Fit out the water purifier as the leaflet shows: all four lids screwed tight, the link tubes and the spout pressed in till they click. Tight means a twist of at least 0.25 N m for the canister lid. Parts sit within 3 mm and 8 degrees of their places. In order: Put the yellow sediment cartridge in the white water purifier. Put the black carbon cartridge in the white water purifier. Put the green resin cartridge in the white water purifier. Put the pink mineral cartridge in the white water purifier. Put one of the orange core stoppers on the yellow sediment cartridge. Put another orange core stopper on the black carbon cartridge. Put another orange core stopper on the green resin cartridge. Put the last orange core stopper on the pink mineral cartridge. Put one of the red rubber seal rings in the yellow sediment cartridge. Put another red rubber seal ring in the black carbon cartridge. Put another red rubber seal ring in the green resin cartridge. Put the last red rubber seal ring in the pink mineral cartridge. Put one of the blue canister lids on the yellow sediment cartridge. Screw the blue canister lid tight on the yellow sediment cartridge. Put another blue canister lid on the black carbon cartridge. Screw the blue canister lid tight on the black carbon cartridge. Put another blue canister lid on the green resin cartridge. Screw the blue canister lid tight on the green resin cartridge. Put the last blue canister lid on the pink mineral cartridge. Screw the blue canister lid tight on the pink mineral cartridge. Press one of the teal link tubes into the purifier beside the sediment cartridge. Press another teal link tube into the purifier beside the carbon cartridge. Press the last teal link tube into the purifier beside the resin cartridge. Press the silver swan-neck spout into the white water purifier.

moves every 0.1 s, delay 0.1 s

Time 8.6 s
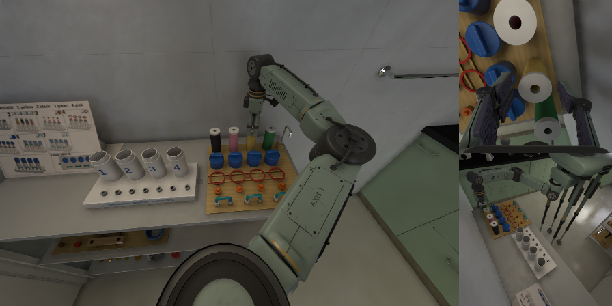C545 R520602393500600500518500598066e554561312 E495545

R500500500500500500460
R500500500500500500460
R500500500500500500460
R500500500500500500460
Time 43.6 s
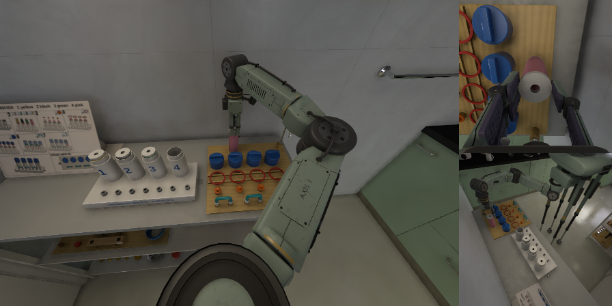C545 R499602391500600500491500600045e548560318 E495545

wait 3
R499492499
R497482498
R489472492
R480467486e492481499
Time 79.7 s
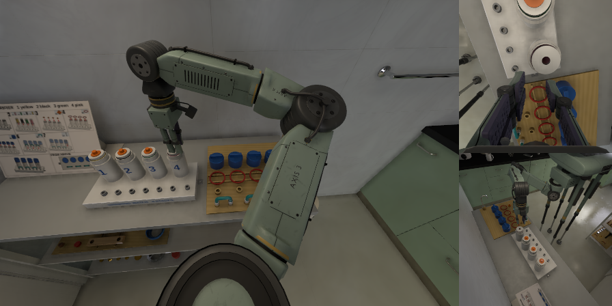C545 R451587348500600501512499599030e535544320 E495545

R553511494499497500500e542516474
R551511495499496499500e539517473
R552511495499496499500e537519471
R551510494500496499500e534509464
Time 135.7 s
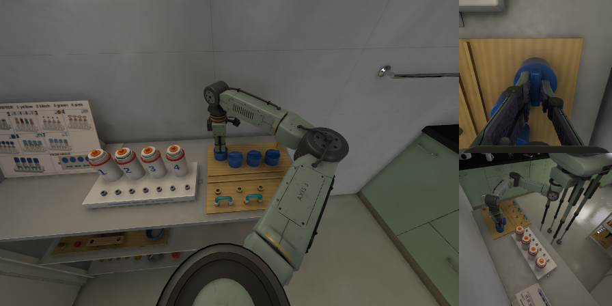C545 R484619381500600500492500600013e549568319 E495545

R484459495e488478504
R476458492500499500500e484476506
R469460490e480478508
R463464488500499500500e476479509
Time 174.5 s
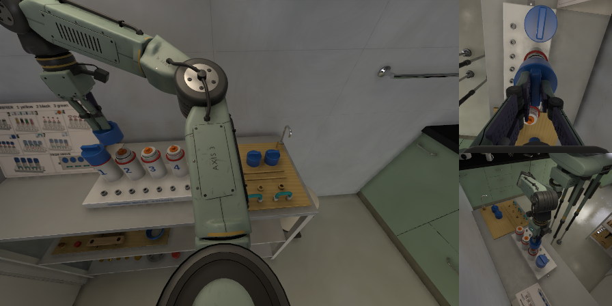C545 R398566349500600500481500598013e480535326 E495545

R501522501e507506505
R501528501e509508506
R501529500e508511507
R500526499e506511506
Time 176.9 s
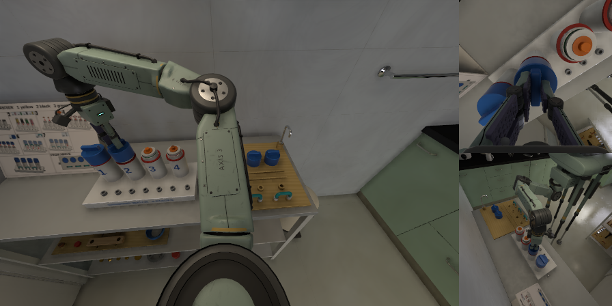C545 R399586349500600500579500439013e485543331 E495545

R500502499500553500500
R500502499500550500500
R500502500500532500500
hold
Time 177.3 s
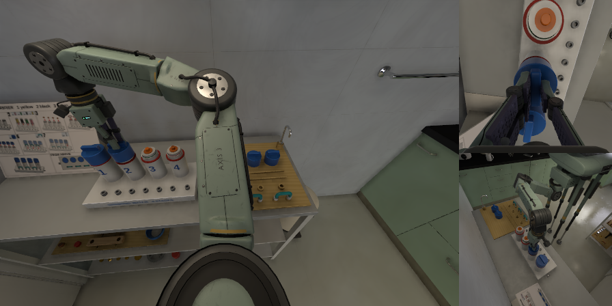C545 R399586349500600500518500402013e486540330 E495545

R500501500500502500500
hold
R500502500500500500540
R500502500500500500540
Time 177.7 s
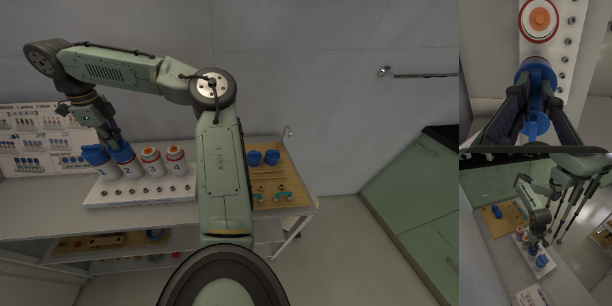C545 R399586349500600500514500401013e486539329 E495545

R500501500500500500540
R500500500500500500540
R500500499500500500540
R500500500500500500536
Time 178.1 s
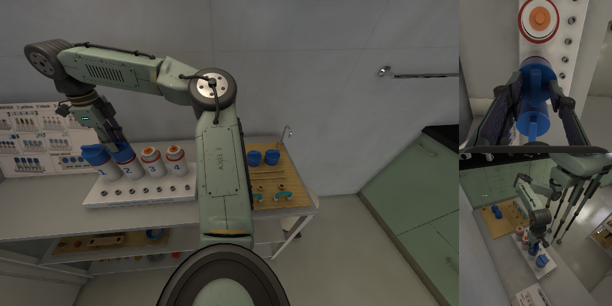C545 R399586349500600500514500401041e486540329 E495545

R500500500
hold
hold
hold
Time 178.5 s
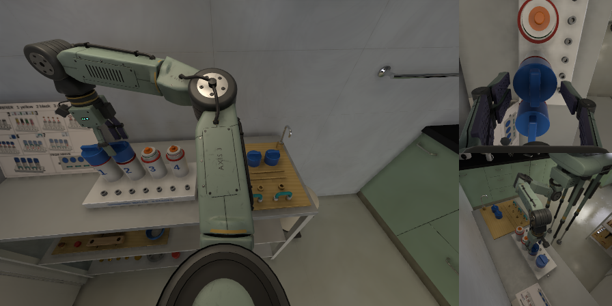C545 R399587349500600500514500401073e486540329 E495545

R500500500500497500500
R500500500500478500500e500503501
R500501500500458500500
R500501500500449500500e499511506
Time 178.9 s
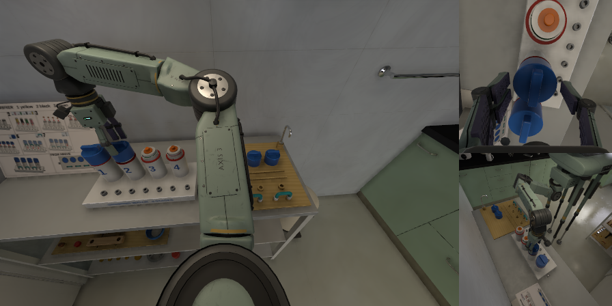C545 R399586349500600500536500407073e486540330 E495545

R500502500500447500500
R500501500500447500500e498511505
R500502500500447500500
R500501500500447500500e497511504
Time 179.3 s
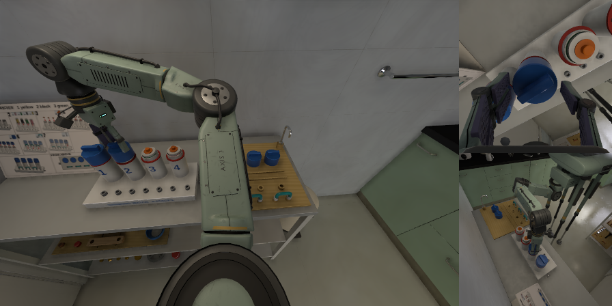C545 R399587349500600500592500462073e486546332 E495545

R500501500500448499500
R500501500500448499500e497509503
R499502500500448500500
R500502500500447500500e498510503
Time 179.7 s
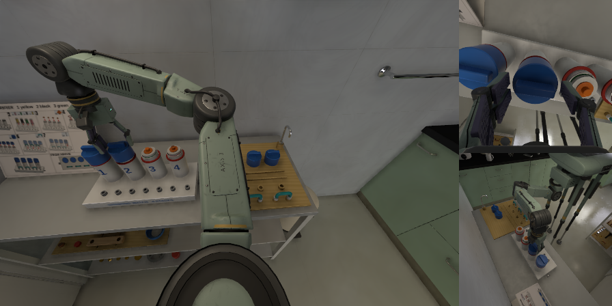C545 R399588349500600500595500530073e484550334 E495545

R500501500500447500500
R500501500500448500500e500500500
R500501500500447500500e502493498
R500500500500447500500
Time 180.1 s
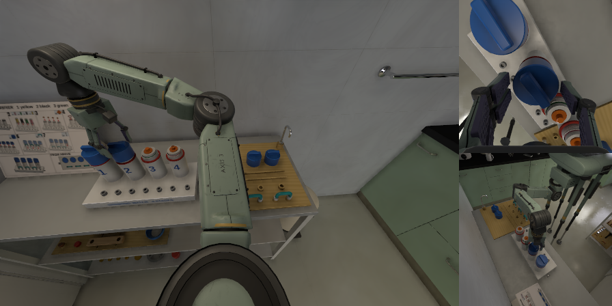C545 R399588349500600500534500594073e484553335 E495545

R500501500500448500500e499506502
R500502500500448500500e502496499
R500501500500447500500e502494498
R501501500500448500500
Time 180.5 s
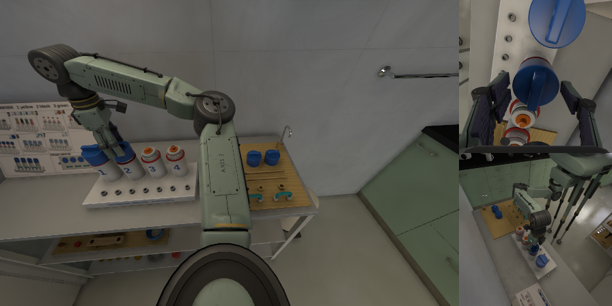C545 R399589349500600500456500590073e484553335 E495545

R500501500500447500500e499507502
R500502500500448500500e501496499
R500501500500448500500e502495499
R500501500500448500500
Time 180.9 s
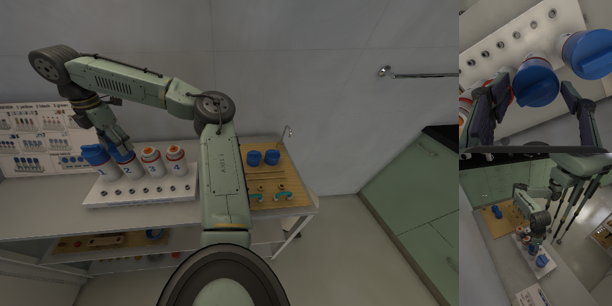C545 R399589349500600500408500540073e484553335 E495545

R499501500500448500500e499504501
R500501500500447500500e502494498
R501500500500451500460
R500500500500469500460e500500500
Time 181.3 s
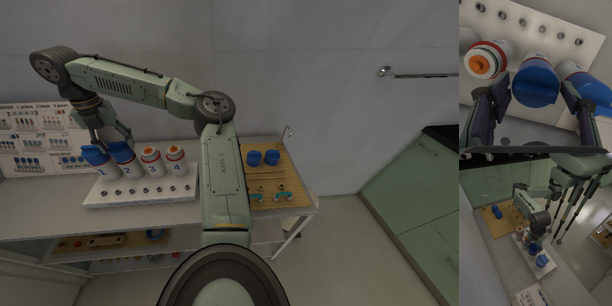C545 R399589349500600500411500454073e484553335 E495545

R499501500500489500460
R500499500500498500460
R500499500500500500490
R500500500500501500490
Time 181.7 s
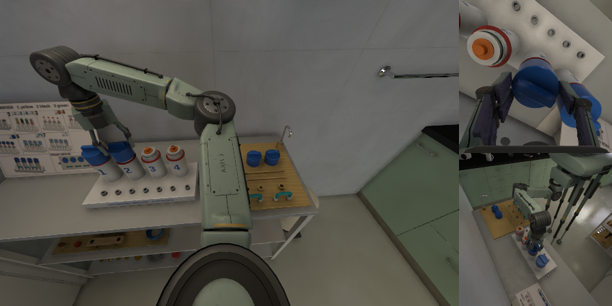C545 R399590349500600500422500438066e485553335 E495545

R500500500500501500490
R500500500500500500500
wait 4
R500500500500522500500
R500500500500545500500e501493498
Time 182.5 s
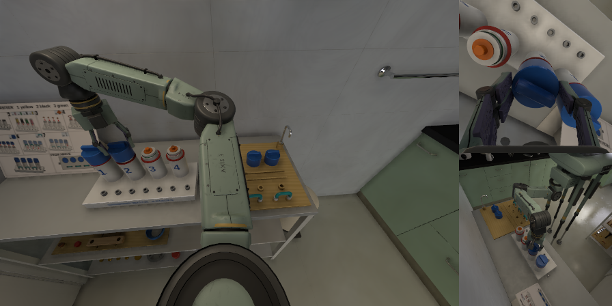C545 R399590349500600500421500438066e484553335 E495545

R500500500500552500500
R501500500500553500500e503489496
R501500500500553500500
R501500500500553500500e503489496
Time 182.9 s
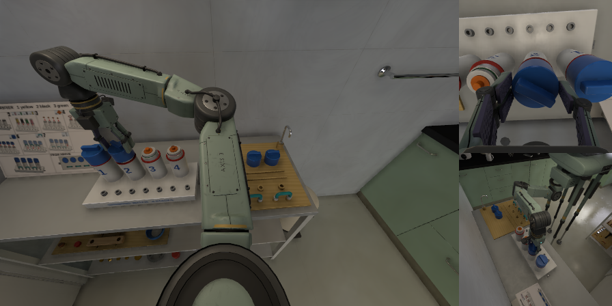C545 R399590349500600500400500507066e485550334 E495545

R500500500500552500500
R500500500500553500500e502488495
R501500500501552500500
R501500500501553500500e501499500
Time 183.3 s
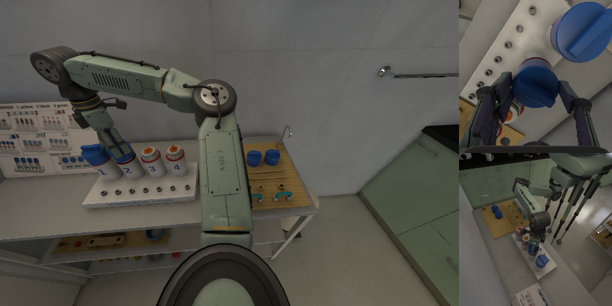C545 R399590349500600500437500578066e486545332 E495545

R501500500500554500500
R501500500500553500500
R501500500501552500500e500500500
R501500500500553500500
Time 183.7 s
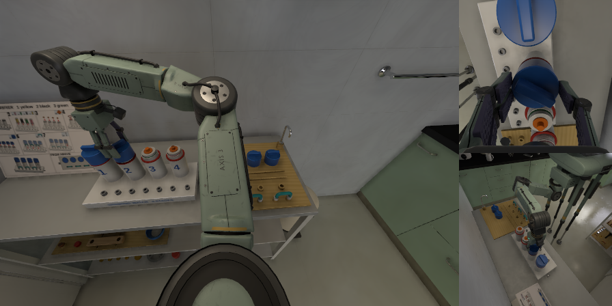C545 R399590349500600500513500599066e486544331 E495545

R501500500500553500500
R501500499500553499500e500500500
R501500499500553499500
R501500499500553500500e500499500
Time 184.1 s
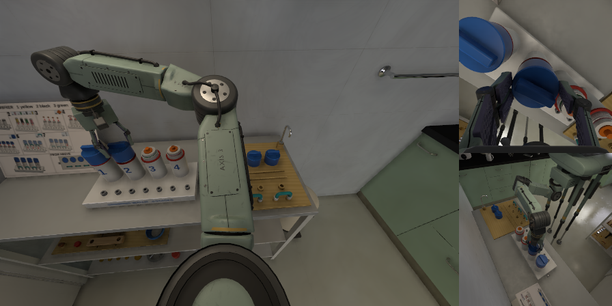C545 R399590349500600500581500559066e486544332 E495545

R501500499500554500500e499501501
R500500500500553500500
R500500499500553500500e499501501
R500500499500553500500
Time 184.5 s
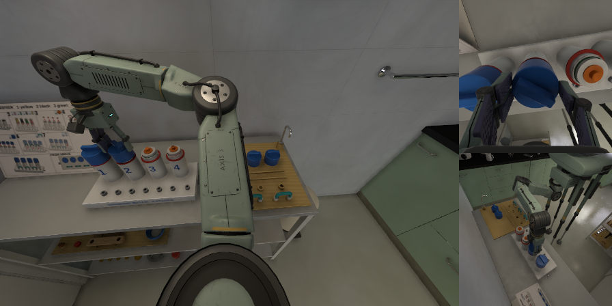C545 R399590349500600500598500483066e486543331 E495545

R500500500500552500500
R500500500500554500500e499503501
R500500500500554500500
R500500500500550500500
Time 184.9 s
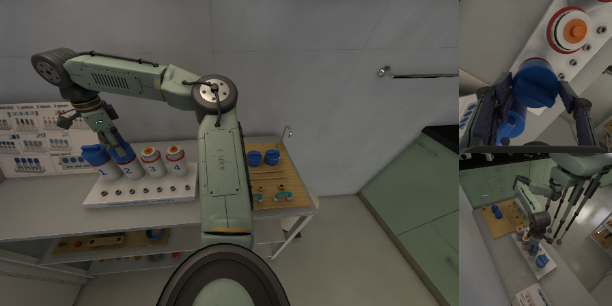C545 R399590349500600500555500417066e486544332 E495545

R500500500500531500500
hold
hold
R500500500500500500500
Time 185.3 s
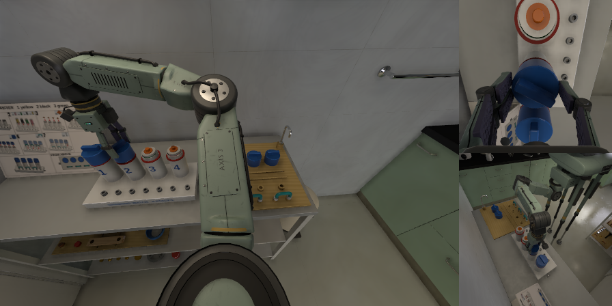C545 R399590349500600500511500401066e486543331 E495545

hold
R500500500500500500514
R500500500500500500507
hold
hold
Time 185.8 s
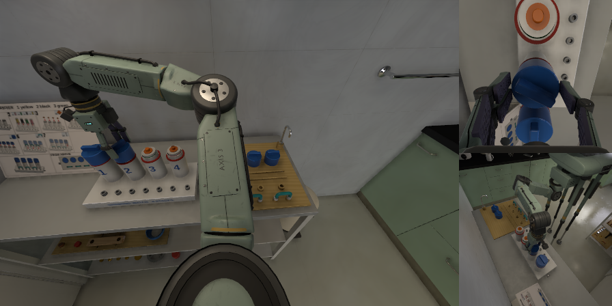C545 R399590349500600500511500401072e486543331 E495545

R500500500500496500500
R500500500500477500500e500503501
R500500500500458500500
R500500500500449500500e498511505
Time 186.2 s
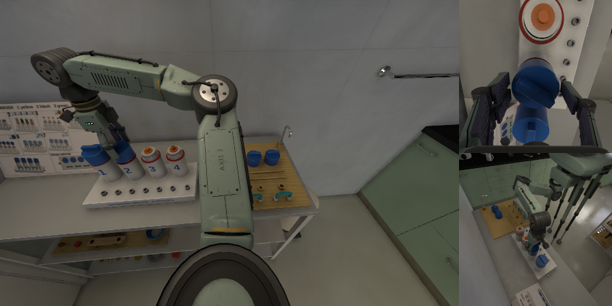C545 R399590349500600500525500403073e486543331 E495545

R500500500500448500500
R500500500500447500500e498510504
R500501500500446500500
R500500500500447499500e498509503
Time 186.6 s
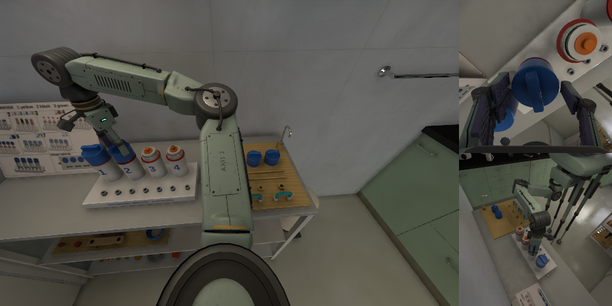C545 R399590349500600500587500451073e486548333 E495545

R500500499500446499500
R500500500500447500500e499507502
R500501500500447500500
R500500500500448500500
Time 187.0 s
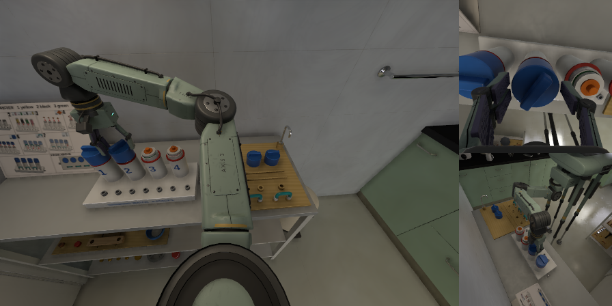C545 R399590349500600500595500530073e485552335 E495545

R499500500500447500500e499500500
R500500500500447500500e501492498
R501499500500446500500
R500500500500448500500e499505501
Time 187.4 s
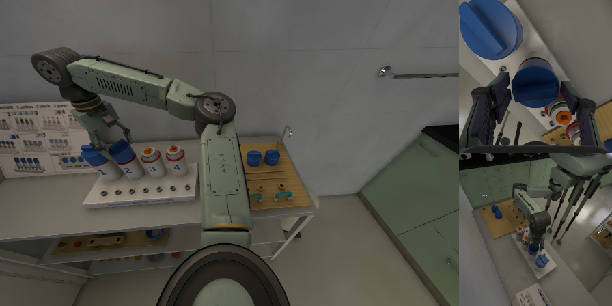C545 R399590349500600500544500590073e485553335 E495545

R499501500500448500500e500494498
R500500500501447500500
R501499500501447500500e500503501
R500501500500447500500
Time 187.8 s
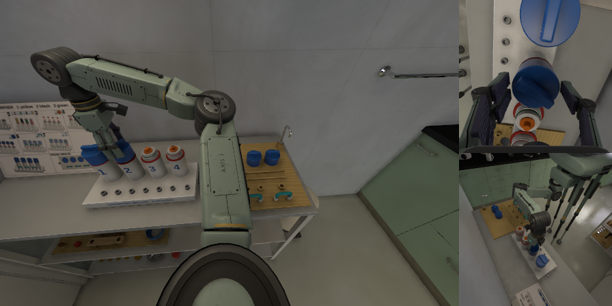C545 R399590349500600500465500594073e485553335 E495545

R499500500500447500500e500496499
R500500500500447500500e501492498
R501499500500448500500
R500500500500446500500e499504501
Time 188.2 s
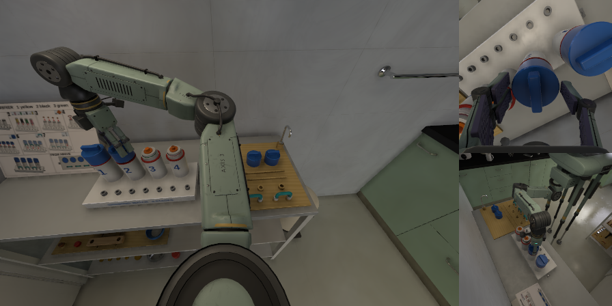C545 R399590349500600500408500539073e485553335 E495545

R499501500500447500500e502493498
R500500500500447500500
R501499500500451500500e500503501
R500501500500469500500
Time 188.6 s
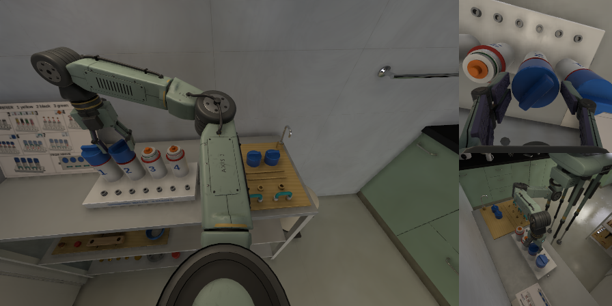C545 R399590349500600500408500460073e485554335 E495545

R500500500500490500500
hold
R500500500500500500460
R500500500500500500460
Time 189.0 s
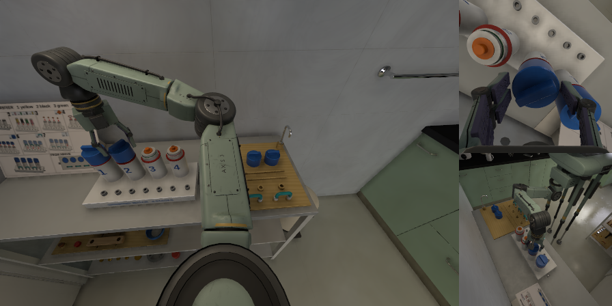C545 R399590349500600500423500436073e485554335 E495545

R500500500500500500460
R500500500500500500460
R500500500500500500490
R500500500500500500490
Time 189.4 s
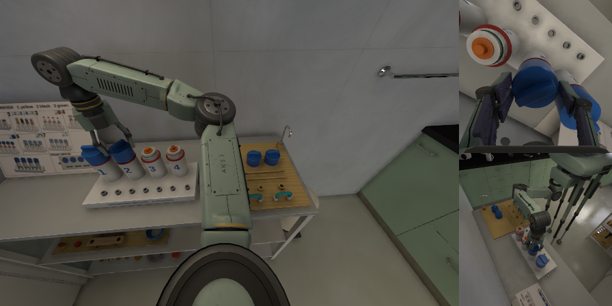C545 R399590349500600500423500436066e485554335 E495545

R500500500500500500490
hold
hold
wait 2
R500500500500523500500
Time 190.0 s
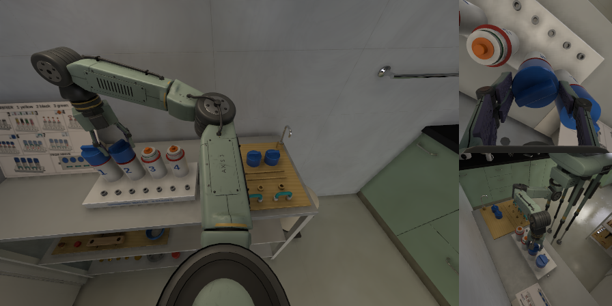C545 R399590349500600500423500436066e485554335 E495545

R500500500500545500500e501493498
R500500500500552500500
R500500501500553500500e502490497
R500500501500553500500
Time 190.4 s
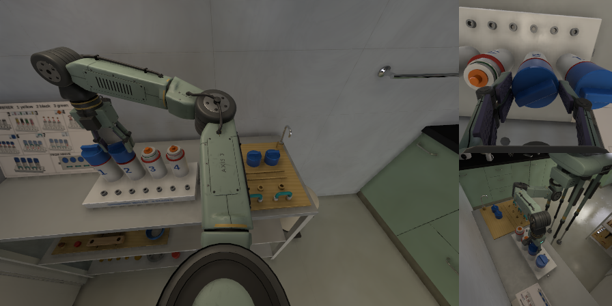C545 R399590349500600500400500494066e485552335 E495545

R501501500500554500500e503488496
R501501500500553500500
R501501500500553500500e501489496
R501501500500553500500
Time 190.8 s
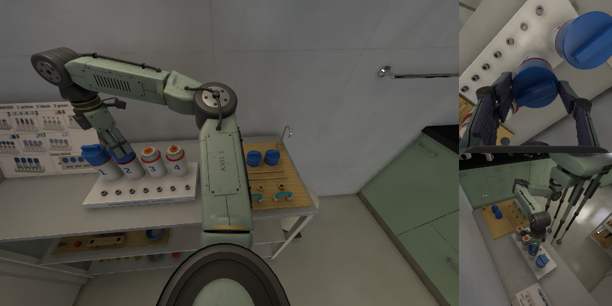C545 R399590349500600500428500569066e486548333 E495545

R501501500500552500500e501489496
R501501500500552500500e501498499
R501501500500553500500
R501501500500554500500
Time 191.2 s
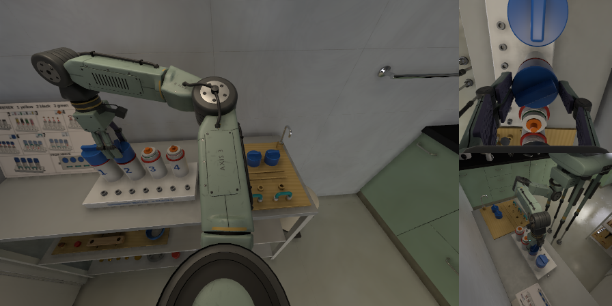C545 R398590349500600500499500600066e486544332 E495545

R501501499500554500500e500501501
R501501499500553500500
R501501499500552500500
R501501499500552500500e500502501
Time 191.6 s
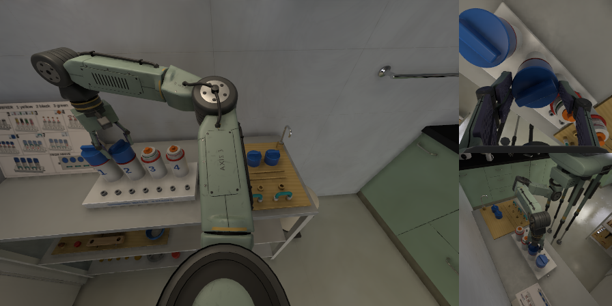C545 R399590349500600500565500576066e486544331 E495545

R501501499499553500500
R501501499499552500500e500501501
R501501499500553500500e500502501
R500501499500554500500
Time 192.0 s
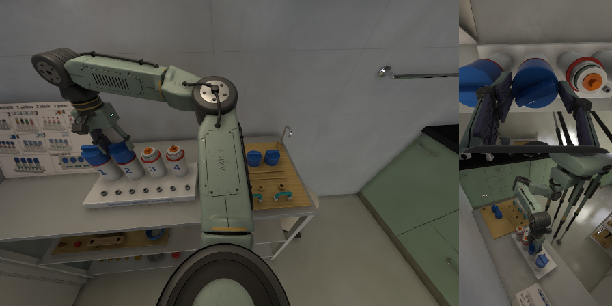C545 R399591349500600500600500496066e486544332 E495545

R500501499500553500500e500502501
R500501499500553500500
R500501499500552500500
R500501499500553501500
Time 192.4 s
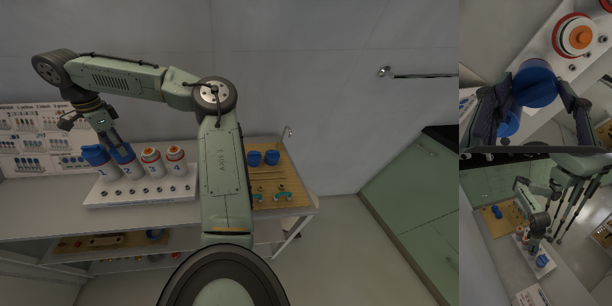C545 R399591349500600500565500424066e486544332 E495545

R500501499500549501500e502489495
R500500500500530500500
R500500500500511500500
hold
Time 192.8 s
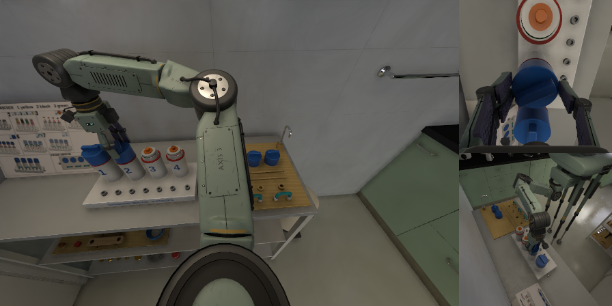C545 R399591349500600500513500401066e486540330 E495545

hold
R500500500500500500514
R500500500500500500507
hold
hold
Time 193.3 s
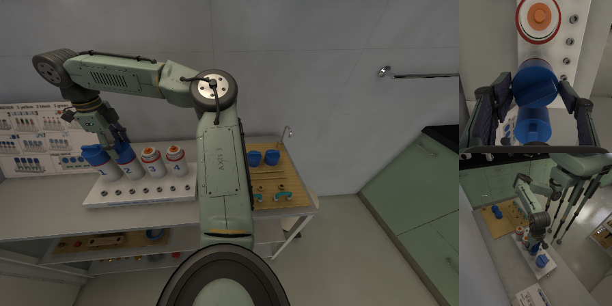C545 R399591349500600500513500401071e487540330 E495545

R500500500500488500500
R500500500500467500500
R500500500500454500500e500510504
R500501500500450500500
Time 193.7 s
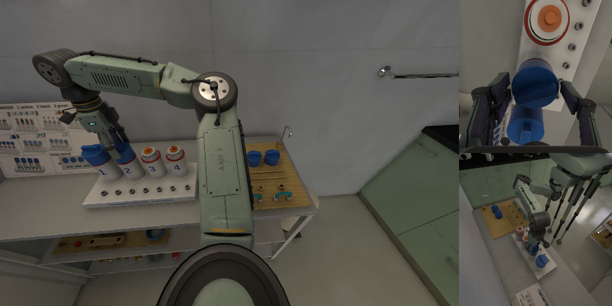C545 R399591349500600500536500407073e486542331 E495545

R500500499500450500500e499510504
R499500500500450500500
R500500500500449500500e498510504
R500501500500450500500
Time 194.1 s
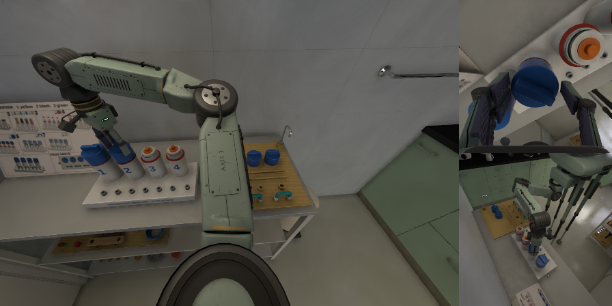C545 R399590349500600500591500459073e486547333 E495545

R500500500500448500500e497510504
R500500500500449500500
R500500500500450500500e499506502
R500501500500450500500
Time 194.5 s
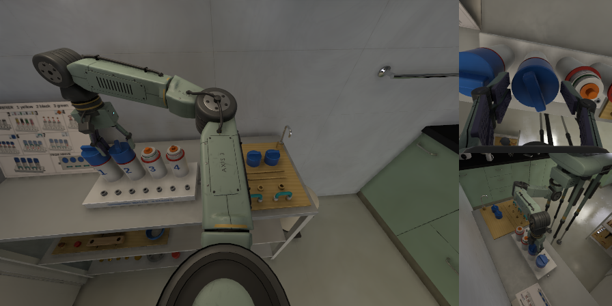C545 R399591349500600500594500535073e485552335 E495545

R500500500501449500500
R500500500501449500500e497506502
R499500500500449499500e500494498
R500500500500449499500e500494498
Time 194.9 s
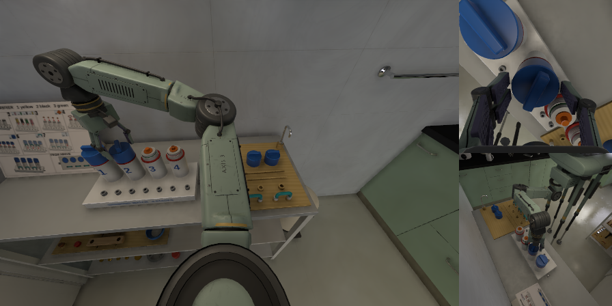C545 R399591349500600500552500586073e485555335 E495545

R500500500500448500500
R500501500500449500500e498507502
R500500500500449500500e502494498
R500499500500450500500e502493498
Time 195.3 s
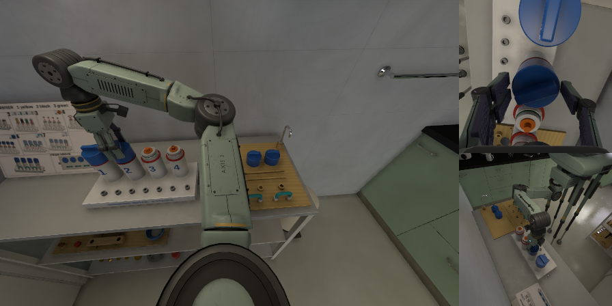C545 R399591349500600500466500594073e484555335 E495545

R500499500500450500500
R500501500500449500500e499506502
R500501500500448500500e502496499
R500499500500448500500e501494498
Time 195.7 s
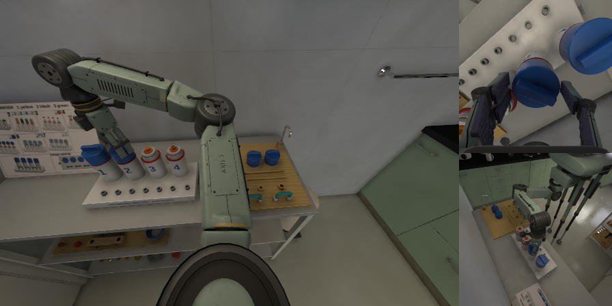C545 R399591349500600500410500544073e484555335 E495545

R500499500500450500500
R500501500500449500500e499505502
R500501500500449500500e501494499
R500500500500449500500e502493498
